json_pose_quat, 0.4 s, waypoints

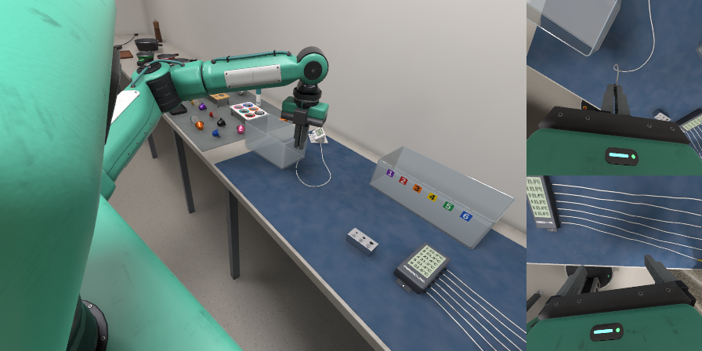R 451 -380 994, 0 0 -100, 0 -100 0, 110. L 646 184 963, 0 0 -100, 29 -96 0, 4. Base. Camera 103 -141 1327, 61 51 -61, 66 -75 4
{"right": {"position": [0.451, -0.380, 0.994], "rotation": [0.001, -1.000, 0.000, 0.001], "gripper": 0.110}, "left": {"position": [0.646, 0.184, 0.963], "rotation": [0.000, -0.989, -0.148, 0.001], "gripper": 0.004}, "base": [0.000, 0.000, 0.000]}

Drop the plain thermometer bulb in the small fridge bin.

{"right": {"rotation": [0.000, -1.000, 0.000, 0.001]}, "left": {"position": [0.725, 0.320, 0.973], "rotation": [0.000, -0.999, -0.043, -0.002], "gripper": 0.000}}
